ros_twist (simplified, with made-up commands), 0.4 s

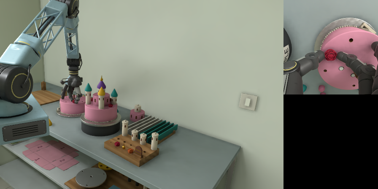R 501 556 118, -1 0 -100, -23 97 0, 27, tips 0 -26 174, 30 98 174, 0 24 177, -30 101 174. Base. Camera -15 -955 658, 56 77 -29, 82 -57 6

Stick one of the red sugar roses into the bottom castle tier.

twist: {linear: {x: 0.002, y: 0.000, z: 0.016}, angular: {x: 0.00, y: 0.00, z: 0.00}}
gripper: {position: 0.047}
thumb: {thumb_x: 0.000, thumb_y: 0.001, thumb_z: 0.002}
index: {index_x: 0.000, index_y: 0.037, index_z: -0.025}
middle: {middle_x: 0.000, middle_y: 0.011, middle_z: 0.001}
ring: {ring_x: 0.000, ring_y: 0.032, ring_z: -0.025}
cmd_vel: {linear: {x: 0.000, y: 0.000}, angular: {z: 0.000}}
